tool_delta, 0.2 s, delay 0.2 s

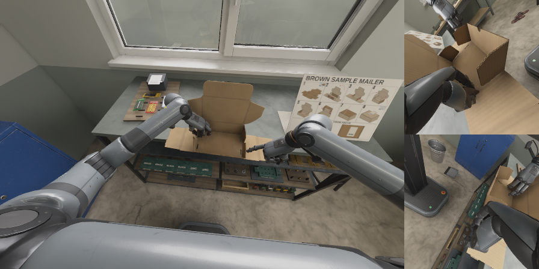R 306 529 264, 31 95 -6, -93 31 18, 0, tips 17 28 123, 23 33 84, 6 34 83, -22 148 91. L -29 560 444, -8 98 15, -99 -10 14, 21, tips 18 -48 119, 25 -61 122, 6 -108 124, -17 -92 121. Base. Head 5 52. Camera 1443, 0 79 62, 100 0 0

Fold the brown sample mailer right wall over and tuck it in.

R543459522488506529500t500501500i500499500m500500500r500497505 L504503512495502501485t502488494i499511495m500505502r500500500 B500500500
